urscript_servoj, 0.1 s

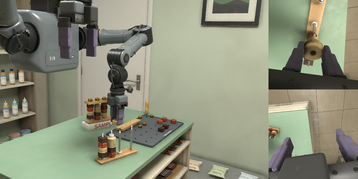R joints -30 147 25 78 -81 50 110, 511 -428 515, 0 0 -100, 0 -100 0, 94. L joints 97 12 -111 109 -70 0 72, 380 18 182, 0 0 -100, 91 -41 0, 38. Torso joints 656. Base. Camera 926 -977 563, -41 89 -20, 90 43 4
servoj([-0.5196, 2.5656, 0.4352, 1.3655, -1.4200, 0.8687, 1.9255]) # right
rq_move(0) # right
servoj([1.6863, 0.2017, -1.9293, 1.8992, -1.2185, 0.0006, 1.2587]) # left
rq_move(152) # left
set_torso([0.656])
set_base([0.000, 0.000, 0.0000])

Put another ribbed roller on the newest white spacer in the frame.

servoj([-0.5198, 2.5647, 0.4365, 1.3668, -1.4195, 0.8684, 1.9271]) # right
servoj([1.6805, 0.2255, -1.9416, 1.9002, -1.2104, -0.0088, 1.2341]) # left
rq_move(251) # left
set_base([0.000, 0.000, 0.0002])
